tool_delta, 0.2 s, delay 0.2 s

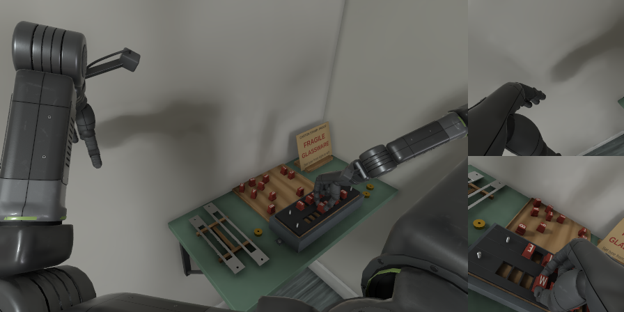R 271 621 658, -13 98 -15, -60 4 80, 6, tips 15 31 124, 16 59 125, 7 45 64, -10 42 56, -22 41 51. L -279 291 463, 0 100 0, 61 0 -79, 96, tips 15 12 123, 21 -106 124, 4 -106 125, -13 -107 122, -28 -104 102. Base. Camera 704, 0 56 83, 100 0 0

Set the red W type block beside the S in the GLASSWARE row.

R496498507495507499494t501514495i502487496m500499500r500500500l501499500 L501500500 B500500500
